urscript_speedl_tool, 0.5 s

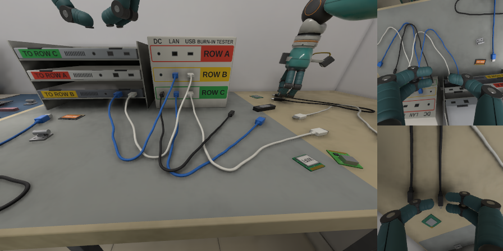R 332 123 443, -6 100 2, -37 -1 -93, 19, tips 0 -19 129, 12 17 130, -12 17 130. L -126 -38 232, 2 100 9, -99 1 15, 27, tips 0 23 130, 12 -21 131, -12 -21 130. Base. Head 0 29. Camera 141, 0 48 88, 100 0 0

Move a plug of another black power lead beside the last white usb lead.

speedl(in_tool([0.006, 0.000, 0.035, -0.01, 0.00, -0.21]), a=5) # right
rq_move(211) # right
set_thumb([0.000, 0.000, 0.000]) # right
set_index([0.000, 0.000, 0.000]) # right
set_middle([0.000, 0.000, 0.000]) # right
speedl(in_tool([0.000, 0.000, 0.000, 0.00, 0.00, 0.00]), a=5) # left
rq_move(199) # left
set_thumb([0.000, 0.000, 0.000]) # left
set_index([0.000, 0.000, 0.000]) # left
set_middle([0.000, 0.000, 0.000]) # left
set_base([0.000, 0.000, 0.000])
set_head([0.00, 0.00])
